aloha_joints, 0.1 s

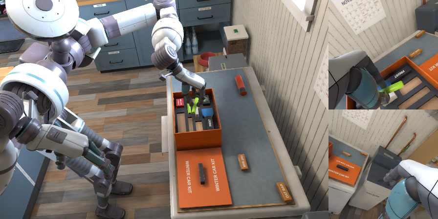R joints 17 76 62 129 91 -107 27, 426 -503 418, 0 -1 -100, 100 0 0, 119, tips 21 -14 152, 30 130 154, 6 130 155. L joints 118 40 -90 124 53 -84 93, 660 18 178, 2 -11 -99, -100 -7 -1, 1, tips 21 -43 153, 24 -72 155, 9 -56 78. Torso joints 438. Base. Camera 801 -865 1018, -22 69 -69, 97 19 -13
[2.066, 0.698, -1.578, 2.172, 0.932, -1.461, 1.616, 0.01, 0.021, -0.043, 0.153, 0.024, -0.072, 0.155, 0.009, -0.056, 0.078, 0.288, 1.325, 1.088, 2.245, 1.583, -1.862, 0.466, 1.00, 0.021, -0.014, 0.152, 0.030, 0.130, 0.154, 0.006, 0.130, 0.155, 0.438, 0.000, 0.000, 0.000]

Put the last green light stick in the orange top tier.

[2.048, 0.575, -1.583, 2.155, 0.910, -1.604, 1.814, 0.00, 0.022, -0.051, 0.151, 0.026, -0.063, 0.152, 0.009, -0.056, 0.078, 0.288, 1.323, 1.087, 2.246, 1.583, -1.861, 0.467, 1.00, 0.021, -0.014, 0.152, 0.030, 0.130, 0.154, 0.006, 0.130, 0.155, 0.439, 0.000, 0.000, 0.000]
